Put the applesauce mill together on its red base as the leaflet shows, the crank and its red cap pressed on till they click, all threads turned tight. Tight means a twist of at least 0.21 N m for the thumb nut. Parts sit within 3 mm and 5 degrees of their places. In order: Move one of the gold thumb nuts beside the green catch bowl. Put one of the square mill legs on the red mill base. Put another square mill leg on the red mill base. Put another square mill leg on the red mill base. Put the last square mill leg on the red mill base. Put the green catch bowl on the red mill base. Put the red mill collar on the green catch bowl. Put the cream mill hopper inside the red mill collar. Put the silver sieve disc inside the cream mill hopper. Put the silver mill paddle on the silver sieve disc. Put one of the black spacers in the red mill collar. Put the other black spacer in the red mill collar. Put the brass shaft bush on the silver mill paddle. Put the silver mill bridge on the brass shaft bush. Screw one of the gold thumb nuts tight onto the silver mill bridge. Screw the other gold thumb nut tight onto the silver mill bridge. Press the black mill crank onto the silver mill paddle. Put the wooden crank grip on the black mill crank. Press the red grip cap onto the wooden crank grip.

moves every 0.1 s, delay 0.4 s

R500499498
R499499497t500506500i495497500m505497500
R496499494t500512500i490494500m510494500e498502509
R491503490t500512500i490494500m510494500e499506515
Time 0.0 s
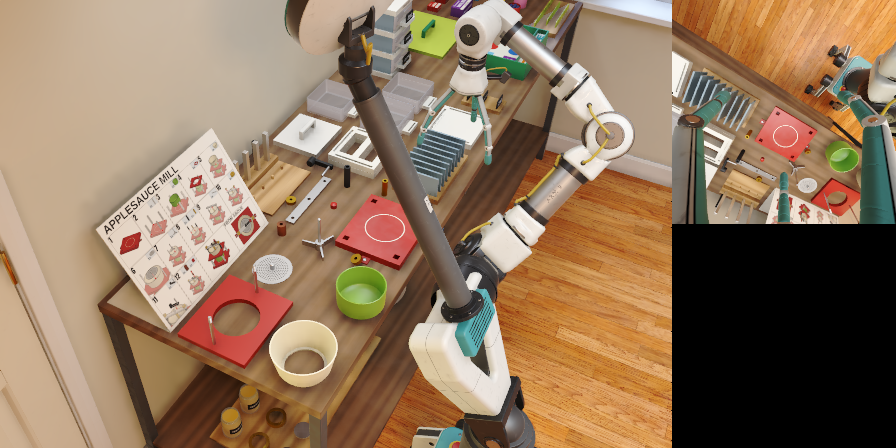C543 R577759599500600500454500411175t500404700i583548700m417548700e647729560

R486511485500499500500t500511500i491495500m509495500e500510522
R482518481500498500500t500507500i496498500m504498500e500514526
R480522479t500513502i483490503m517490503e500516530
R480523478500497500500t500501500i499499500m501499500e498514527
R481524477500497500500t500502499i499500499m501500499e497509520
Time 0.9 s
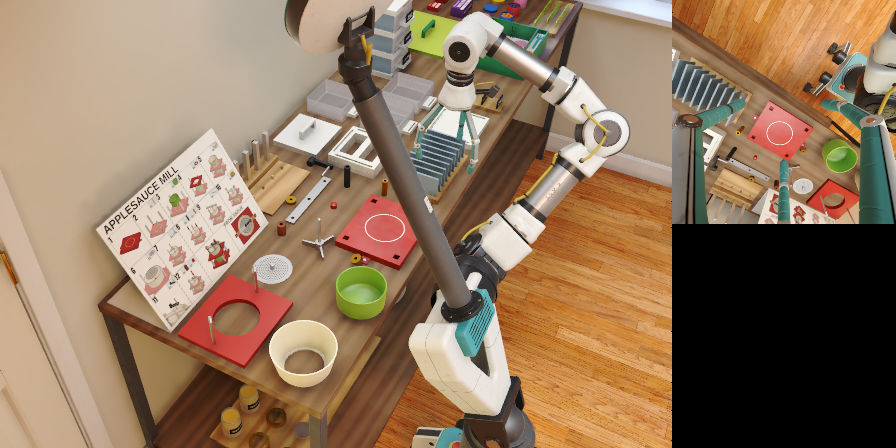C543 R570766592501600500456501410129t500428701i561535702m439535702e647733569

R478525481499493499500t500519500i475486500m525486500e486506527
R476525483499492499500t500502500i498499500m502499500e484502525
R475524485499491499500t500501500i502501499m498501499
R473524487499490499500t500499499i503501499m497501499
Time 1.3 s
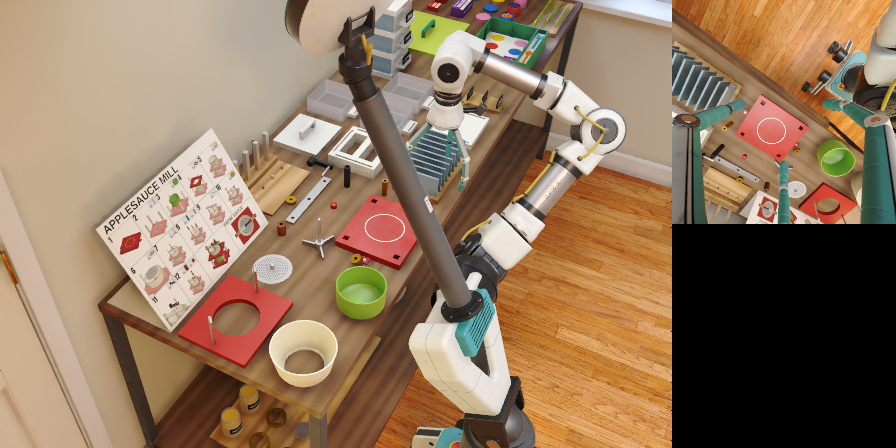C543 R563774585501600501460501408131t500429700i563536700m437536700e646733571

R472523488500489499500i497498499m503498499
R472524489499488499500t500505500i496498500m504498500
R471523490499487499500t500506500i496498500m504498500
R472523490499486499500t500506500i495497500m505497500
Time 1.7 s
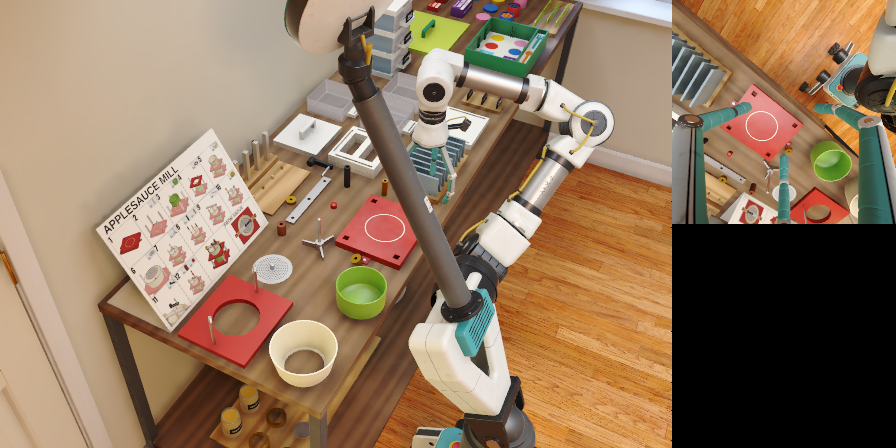C543 R557782581503600500467501406107t500438700i551529701m449529701e640733578

R471523491499484498500t500509500i492495500m508495500e466495522
R471523491499483498500t500512500i490494500m510494500e462501528
R471524491498482498500t500512500i490494500m510494500e460503529
R471524491498482498500t500512500i490494500m510494500e460501525
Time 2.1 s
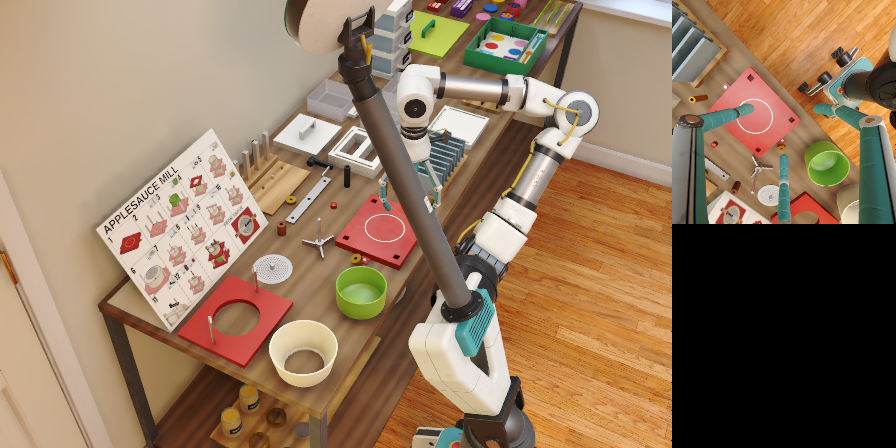C543 R547790577505600500481501402100t500443699i549528700m451528700e632729582

R472524491498481498500t500512500i490494500m510494500
R472524490498480498500t500512500i489494500m511494500
R472525491498480498500t500512500i489494500m511494500e457499516
R472525491497480498500t500505499i493496499m507496499e455506521
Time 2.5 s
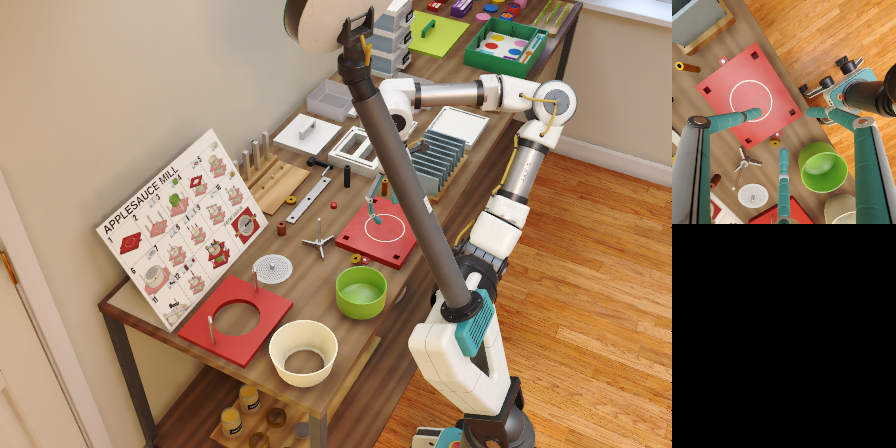C543 R538798575508600500499500400074t500457699i538522700m462522700e621728589

R472525491497480498500t500520494i475486491m525486491e455509521
R473526491497481498500t500502500i498499500m502499500e455511521
R474526491497482498500t500512497i486492495m514492495e456514521
R477527491497484498500t500492503i511506504m489506504e459514519
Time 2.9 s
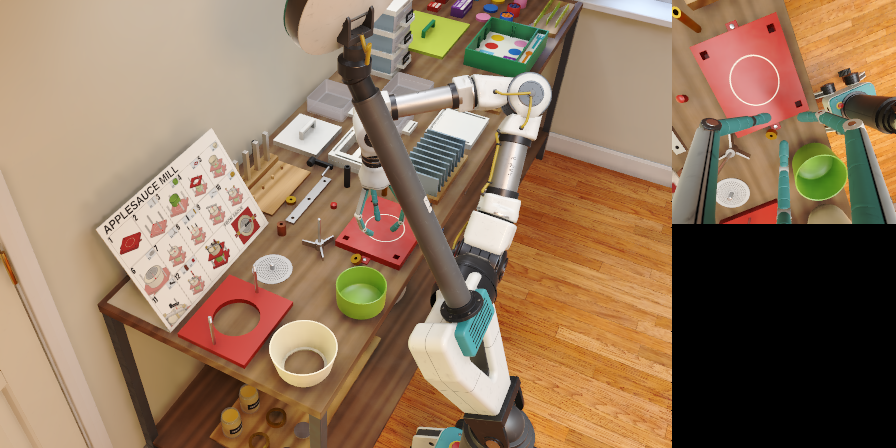C543 R529806572511599500520497402043t500473699i524514700m475514700e608726593

R482526493498488499500e467513514
R489523495
R495516497
R499509498500498500500
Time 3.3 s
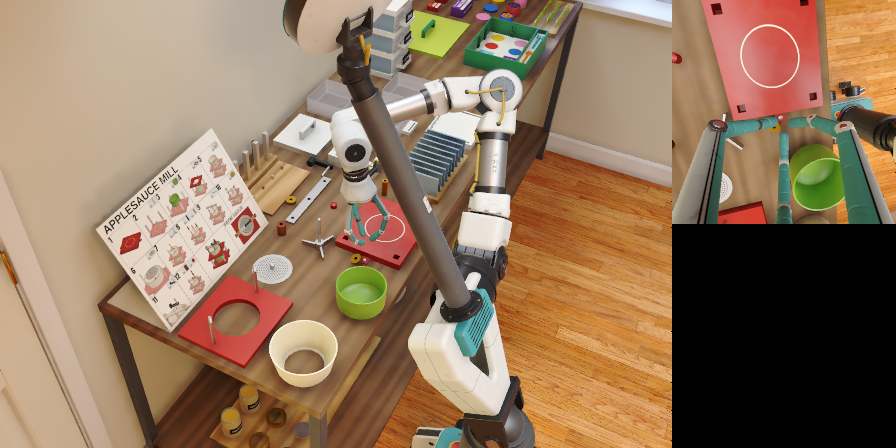C543 R520815570514599499540493409016t500483697i512507697m488507697e593728599

R500503499500499500500
hold
hold
hold
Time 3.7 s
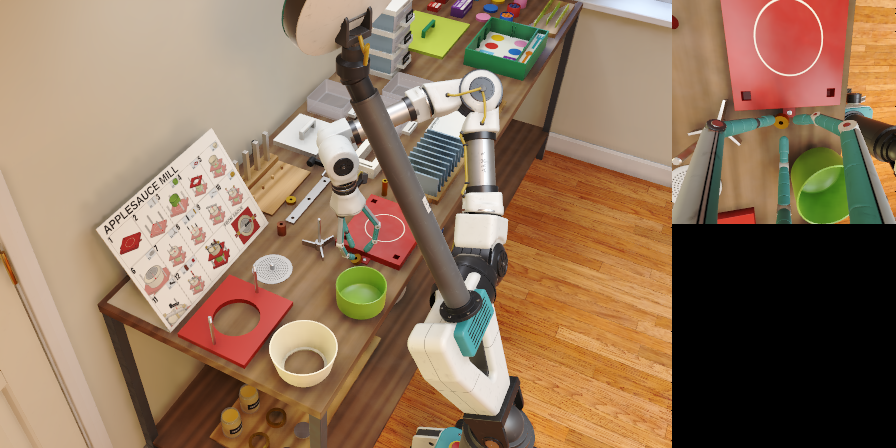C543 R515823568516599499549491413032t500478699i520511699m480511699e585731602

hold
hold
hold
R501498498
R501498497
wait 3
R501500499
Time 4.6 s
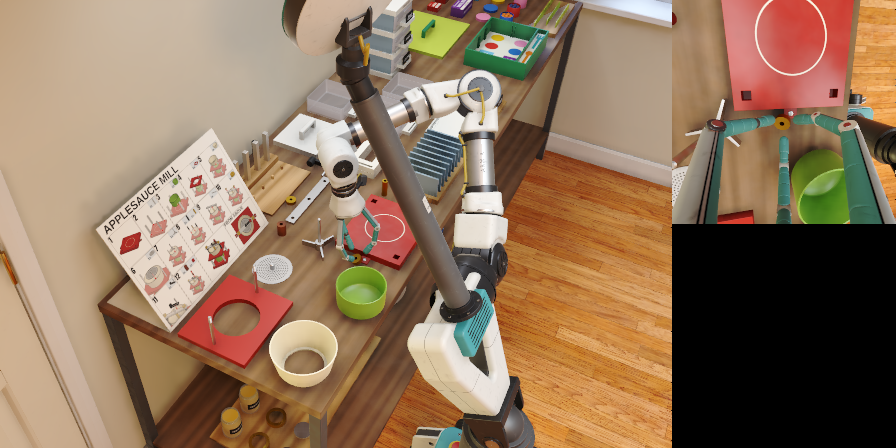C543 R515824568516599499550491414032t500478699i520511699m480511699e584731603

R500505499
R500511499501500499500
R500515499
R500515499t500502500i499499500m501499500
R500510499t500504500i497498500m503498500
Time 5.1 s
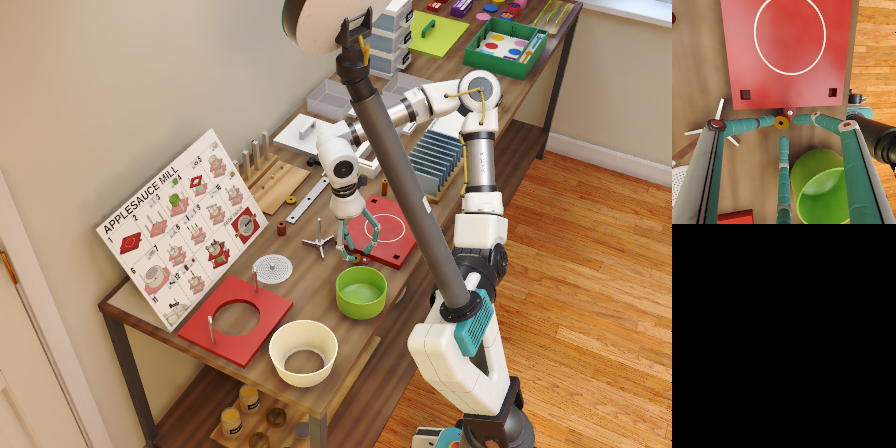C543 R515823568516599499550491414032t500478699i520511699m480511699e584731603

R501506499t500504500
Rt500504500i497498500m503498500
Rt500504500i497498500m503498500
Rt500502499i497499499
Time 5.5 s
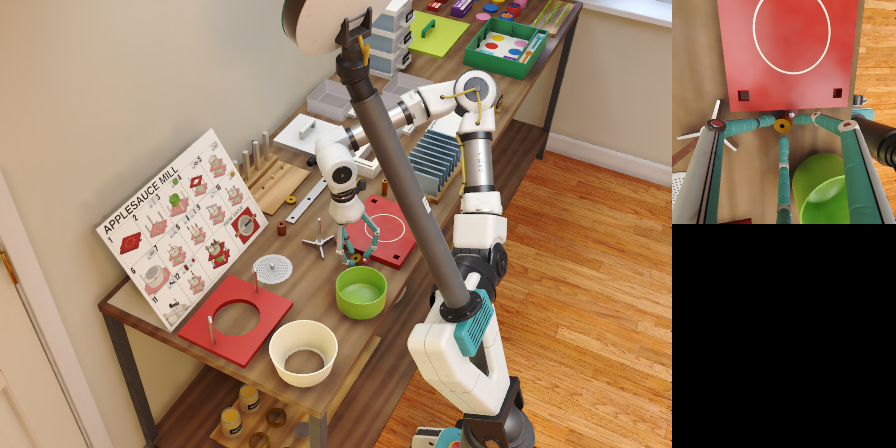C543 R515828568517599499550491414032t500478699i520511699m480511699e582731603

Rt500506498i492496497m508496497
Rt500510496i487493495m513493495
Rm514492495
hold
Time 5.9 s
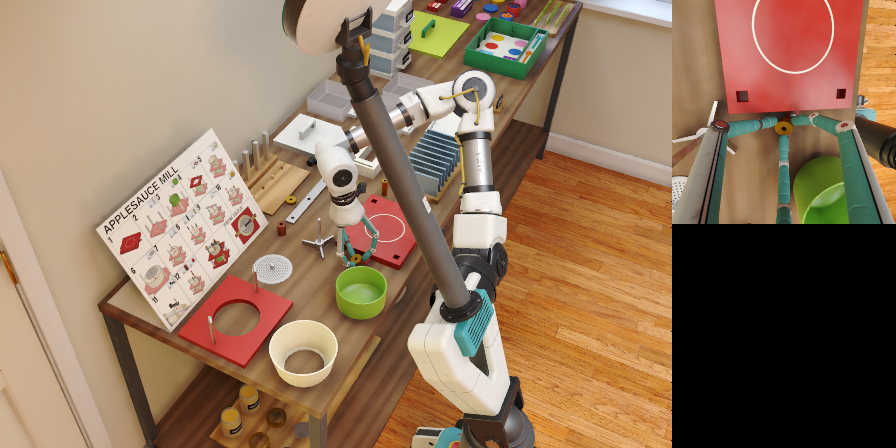C543 R515829568517599500550491414025t500482699i517509699m483510699e582731603

Rt500508498
R500498499
R500493499
R499485498500500501500
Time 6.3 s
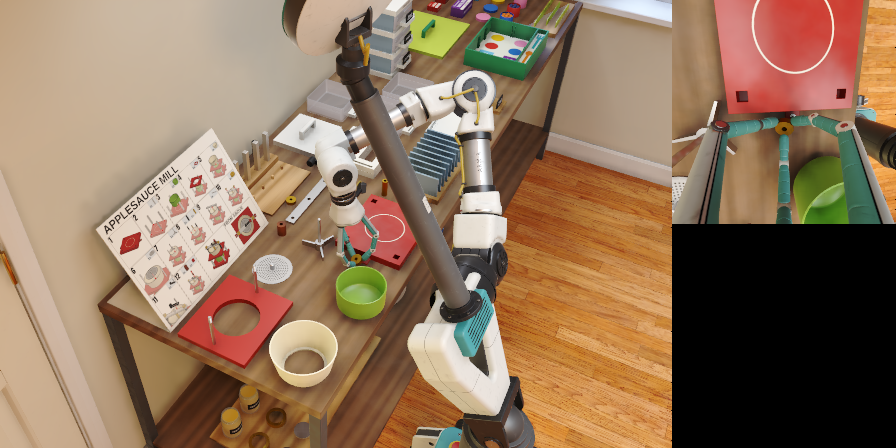C543 R515829568517599500550491414022t500484698i516509698m484509699e582731603

R495477495498500505500t500508498i487492496m510495497
R488470491497500510500
R477468485495500517500
R466472480493500523500
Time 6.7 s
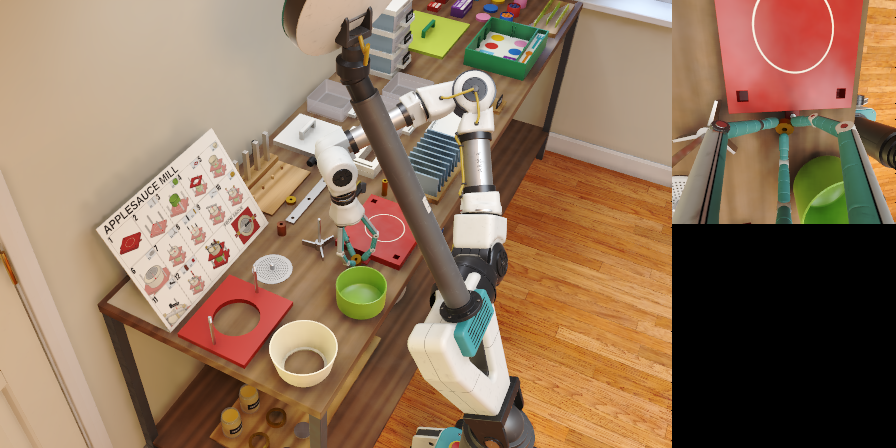C543 R515829568517599499550491414020t500485698i515509698m486508698e582731603

R459484475492500526500i488491495m511495496e513514512
R456497474492500525500e504515513
R459510476494500521500e494513512
R466519480495500516500
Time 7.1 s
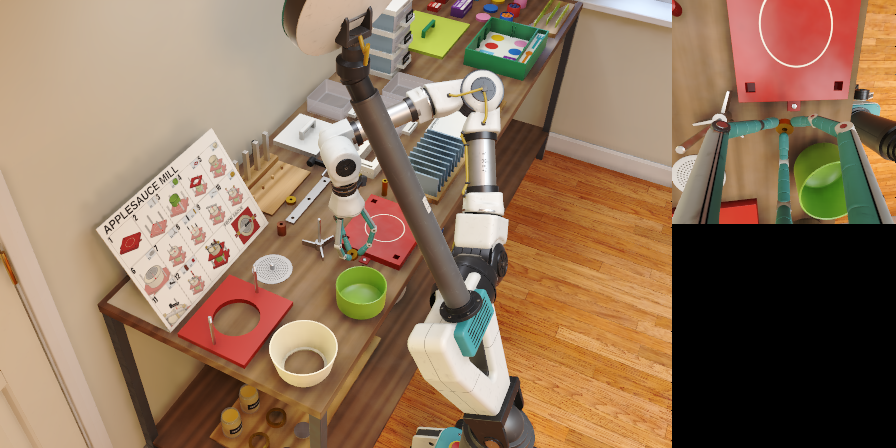C543 R511821566508600497551493414020t500485698i515509699m486508698e587731603

R478522486497500511500
R488520491
R496513495
hold
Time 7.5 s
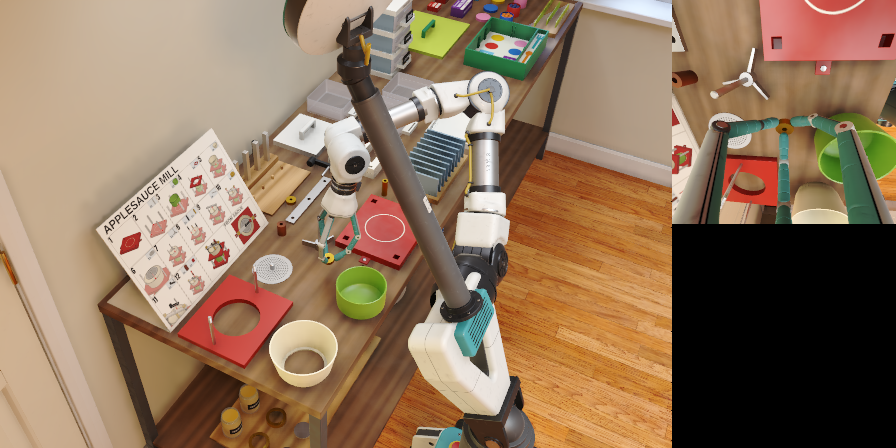C543 R496819558482598489552500414019t500485698i515509699m486508698e589734605

hold
Rt500504499i493493497m507498498
hold
hold
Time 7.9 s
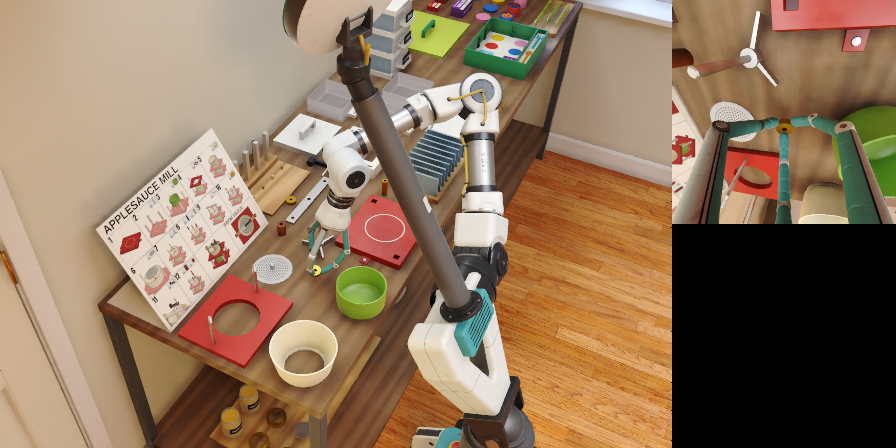C543 R490825555473595486551502414019t500485698i515509699m486508698e586735607

hold
hold
R500499499
hold
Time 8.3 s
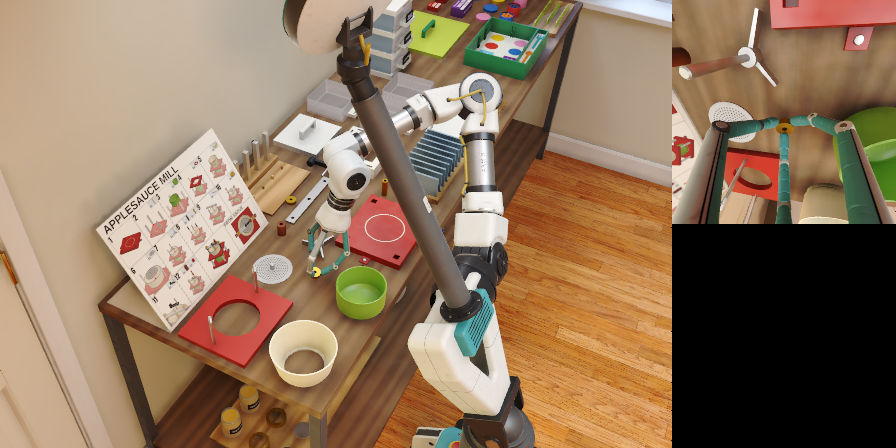C543 R490826554472595486551503414020t500484698i516508699m486508698e586736607

Ri491495497m506497498
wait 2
R500501501494500499500
R500503503487500499500
R500505505482501498500
R500505505481501498500
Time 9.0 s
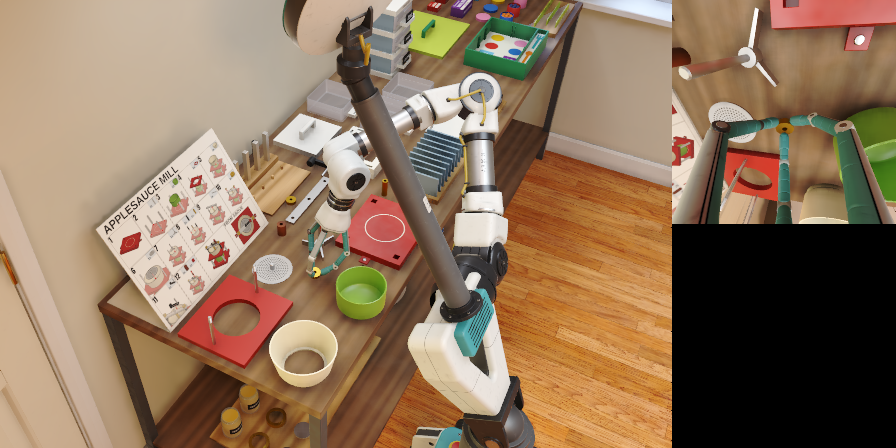C543 R490826555472595486551503414020t500484698i516508699m486508698e586736607

R500506503486500499500
R500506501
hold
R500502499499500500500
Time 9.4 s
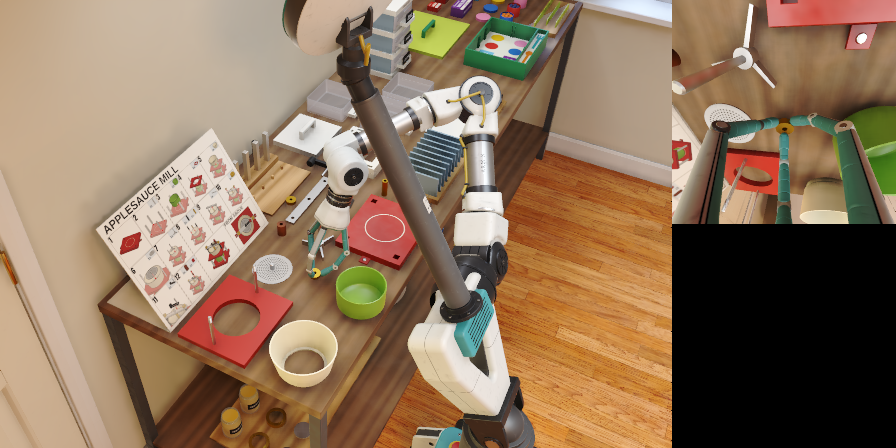C543 R490827555474593476551493414020t500484698i516508699m486508698e588742611

hold
hold
hold
hold
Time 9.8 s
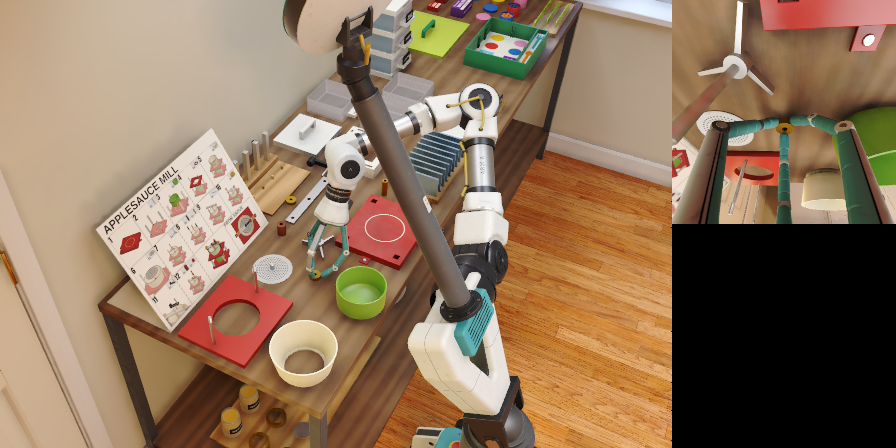C543 R490829555474590465551482416020t500484698i516508699m486508698e589749616

Rt500502499i495498498m503499499
Rt500499500i500500501m500500501
Ri501500500m499501500
Rt500498500i502500500m499501500
Rt500498500i502501499m498501499
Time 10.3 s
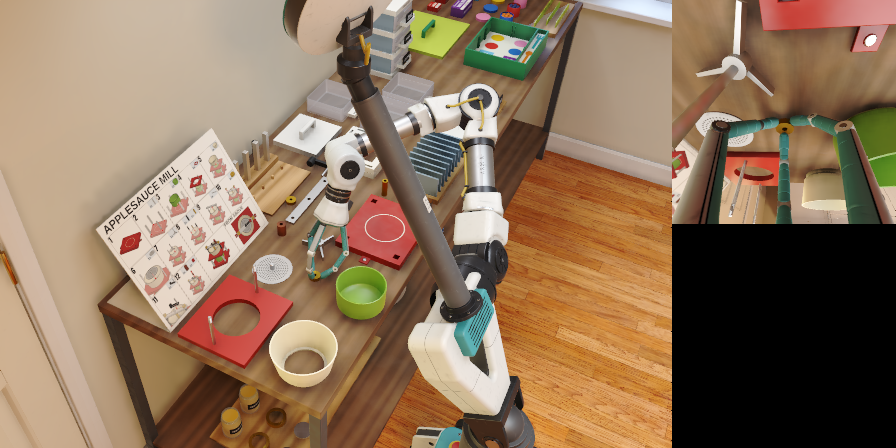C543 R490830555475590465551482416020t500484698i516508699m486508698e589750616

Rt500495500i504503500m496502500
Rt500494501i504503501m494503501
Rt500495501i503503501
Rt500497501i503502501
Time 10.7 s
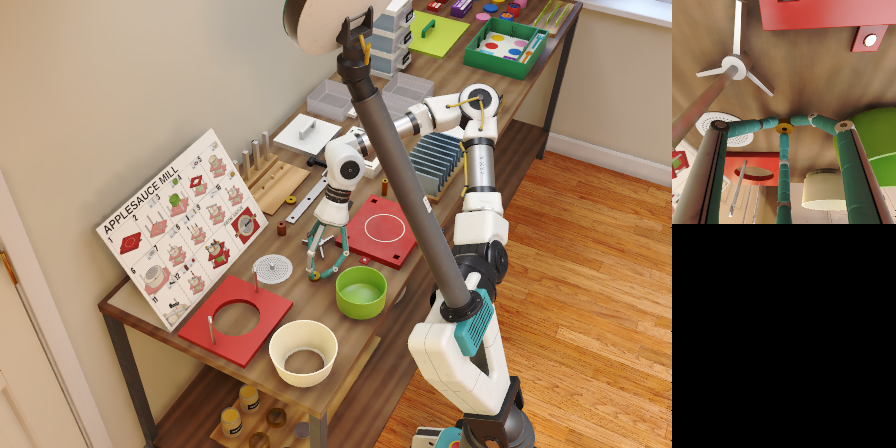C543 R490830555475590465551482416022t500483698i517508699m485509699e589750616

R501499498i503502501m498501500
R502492499t500499500i503502501
R503481502
R503468503504500497500
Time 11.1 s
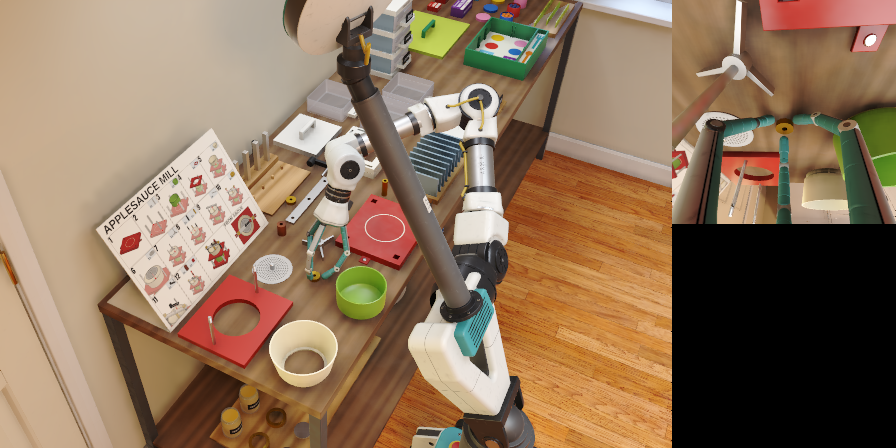C543 R490829555475590465551482416034t500476699i520511699m479512699e589750616

R502460501509500494500
R500453498516500488500i499500500e475451468
R497445495523500483500e460437452
R496445493526500482500e453443450
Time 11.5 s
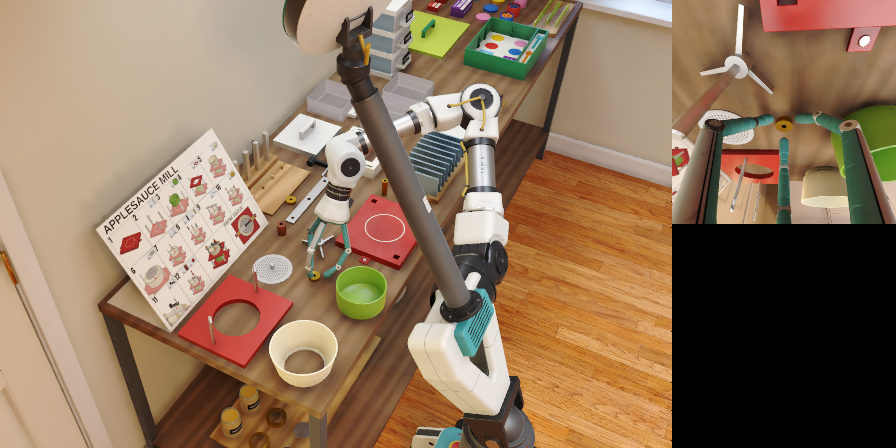C543 R490827556475590465551482416038t500475700i523513700m478513699e590749616

R497452492523500484500e454458457
R498466493517500488500e465477473
R500480497
hold
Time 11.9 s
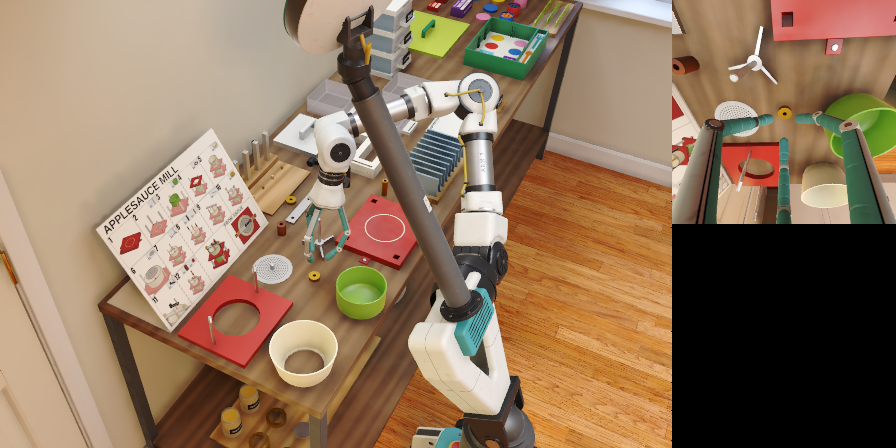C543 R491812557487597481549490413038t500475700i522513700m478513699e585736607

hold
R500498499
hold
hold
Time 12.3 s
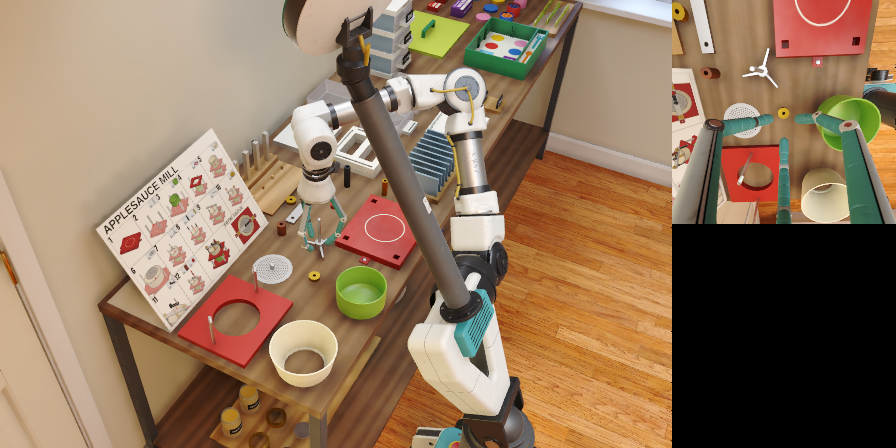C543 R491803556499600499548499413038t500475700i522513700m478513699e573724595

B499499502
B496495508
B493488518
B489481528
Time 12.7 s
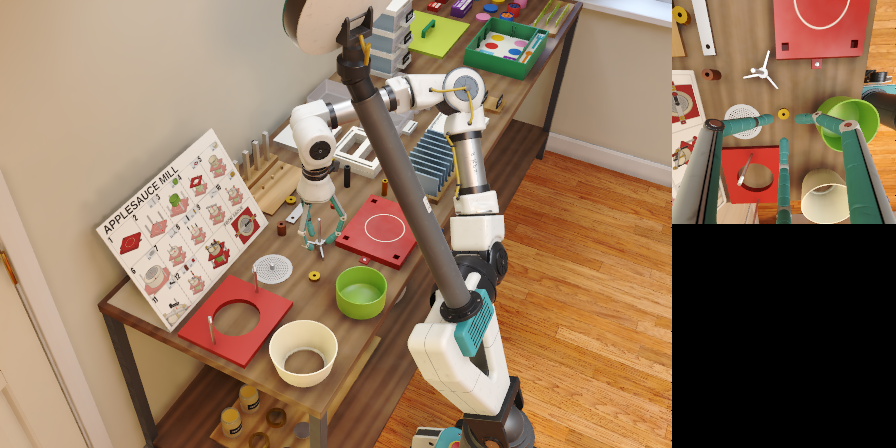C543 R491802557500600500549500413038t500475700i522513700m478513699e572724595

B485475537
B481470545
B479465553
B477461560
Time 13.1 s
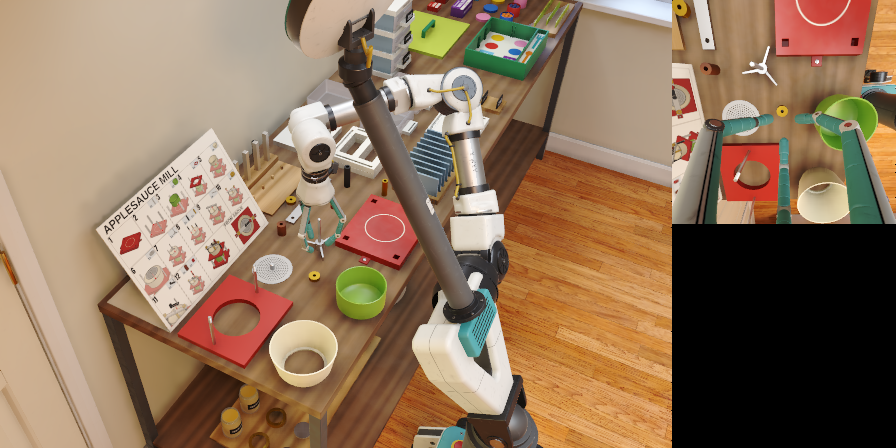C543 R491802554500600500552500414038t500475700i522513700m478513699e571724596

B475457566
B473453571
B471450575
B470448578
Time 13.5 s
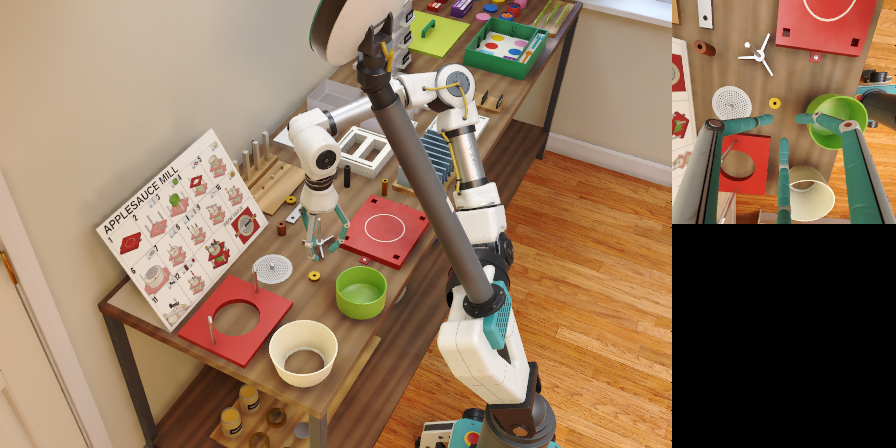C543 R493802547500600500564500423038t500475700i522513700m478513699e567724600

B470446580
B470446581
B470446581
B471448579
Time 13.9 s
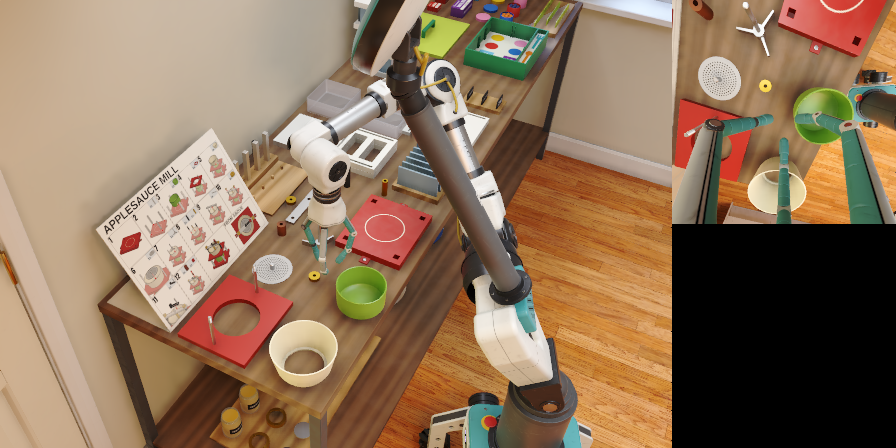C543 R498802537500600500579500439038t500475700i522513700m478513699e559724604

B472450576
B473452572
B474455567
B476460561
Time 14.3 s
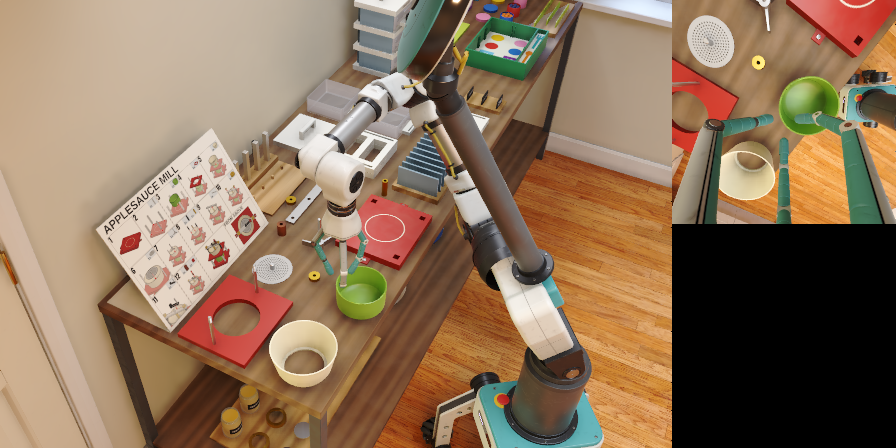C543 R506802527500600500592500460038t500475700i522513700m478513699e549724607

B479465554
B482470546
B485475538
B488481530
